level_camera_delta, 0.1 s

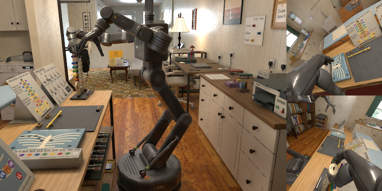R -518 195 1913, 38 92 -3, -6 -1 -100, 32, tips 15 23 124, 24 69 125, 6 71 125, -10 43 56, -22 42 51. L -274 128 1243, 2 100 -4, 96 -1 29, 96, tips 15 12 123, 21 -106 124, 4 -106 125, -13 -107 122, -28 -104 102. Base. Camera 1297, 0 27 96, 100 2 0

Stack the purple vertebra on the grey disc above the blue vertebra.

R500503499500500500485t501516497i499493498m500492498r500500500l501500500 L500500500 B500500500
